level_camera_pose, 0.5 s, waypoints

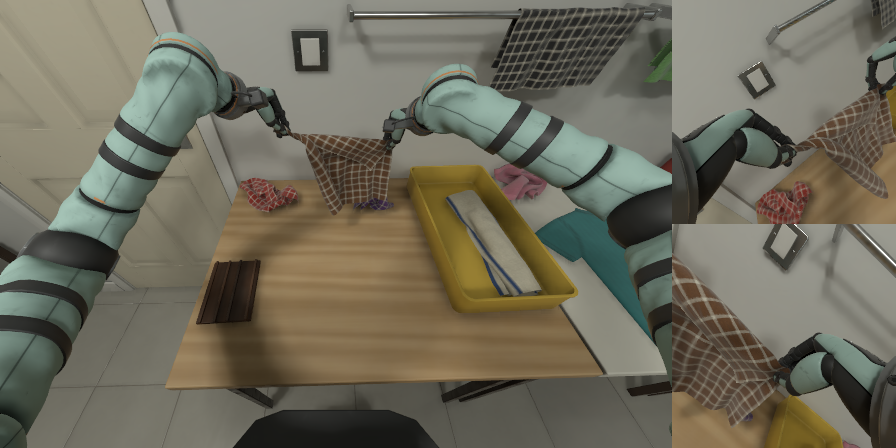R 121 295 503, -15 97 20, -7 -21 98, 0, tips 13 39 102, 18 48 106, 4 44 104. L -106 240 466, 35 92 19, -12 24 -96, 0, tips 15 -40 103, 19 -45 106, 4 -33 103. Base. Head 0 40. Camera 557, 0 74 67, 100 0 0
R530574376485597520493479598000t500500500i500500500m500500500 L473560367535592519488524404000t500500500i500500500m500500500 B500500500 E500500

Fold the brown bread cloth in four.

Rt504524486i498476488m500491495 L473560367534592519488524404000t502472482i496527485m501506496
